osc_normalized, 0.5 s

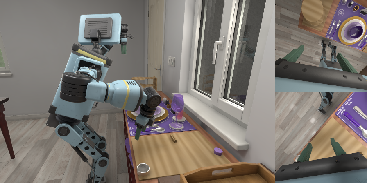R 274 -519 109, -17 22 -96, 69 72 4, 62. L 354 246 470, 0 0 -100, 0 -100 0, 110. Base. Camera 79 -1151 524, 27 92 -29, 96 -28 -1

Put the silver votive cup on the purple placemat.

[-0.163, -0.682, -0.169, 0.024, 0.102, -0.172, -0.19, 0.000, 0.000, 0.000, 0.000, 0.000, 0.000, -1.00, 0.000, 0.000, 0.000]
